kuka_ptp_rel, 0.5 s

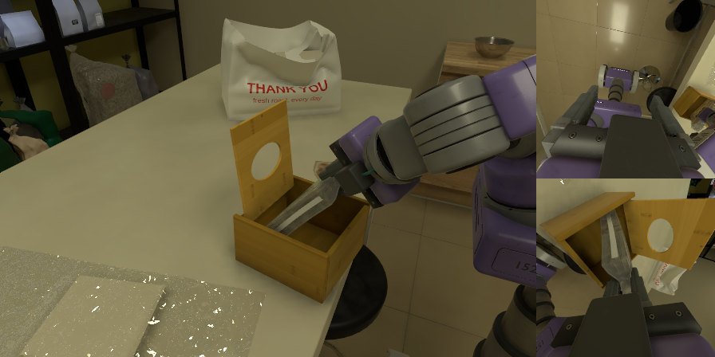R joints -47 60 -96 114 -2 58 -15, 281 -422 165, -50 -54 -68, -16 -71 69, 20. L joints -47 34 -15 62 -8 96 33, 428 -34 335, 0 0 -100, 0 -100 0, 94. Torso joints 329. Camera 743 -326 456, -78 -34 -53, -40 91 1

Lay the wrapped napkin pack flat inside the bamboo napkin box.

R: PTP_REL {A1 8.14, A2 7.52, A3 6.51, A4 0.34, A5 3.23, A6 -6.98, A7 3.46}
R: GRIP(40.2)
